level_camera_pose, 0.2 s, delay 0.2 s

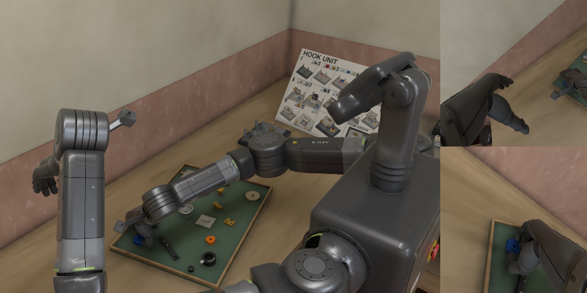R -227 838 807, 0 100 0, -65 0 76, 18, tips 16 23 107, 17 69 108, 7 43 74, -10 40 66, -21 39 60. L -285 520 616, 0 100 0, 78 0 -63, 96, tips 15 12 123, 21 -106 124, 4 -106 125, -13 -107 122, -28 -104 102. Base. Camera 845, -1 55 84, 100 1 0
R443710452500600500435500576018t500500500i500500500m500500500r500500500l500500500 L429630404500600500578500437096t500500500i500500500m500500500r500500500l500500500 B500500500

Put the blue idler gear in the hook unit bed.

R443710452500600500435500576014t501503498i501496498m500500497r500500497l500500497
